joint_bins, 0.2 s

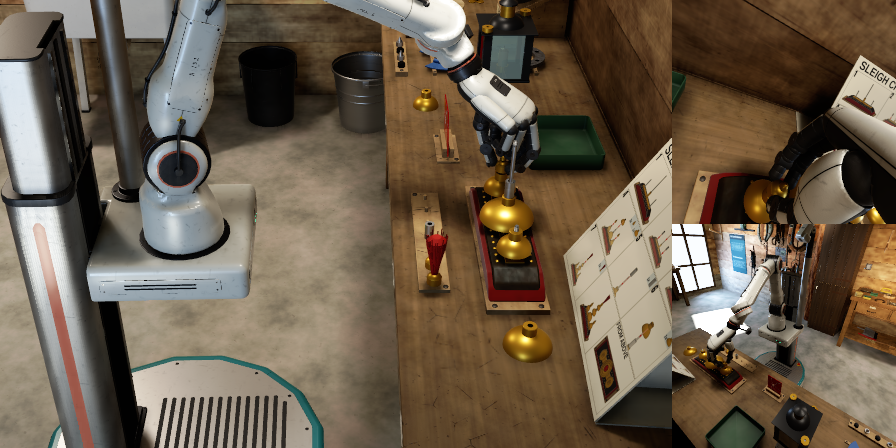R joints -12 11 106 -46 43 52, 667 76 133, 0 4 -100, 90 -44 -2, 17, tips 21 48 176, 34 86 178, 9 87 177, -14 61 80, -31 59 72. Torso joints 440. Base. Camera 326 -1452 1040, 1 82 -57, 100 -2 -1

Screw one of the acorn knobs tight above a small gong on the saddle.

115 142 110 96 183 181 4 128 128 128 128 128 128 128 128 128 128 128 128 128 128 128 128 128 128 128
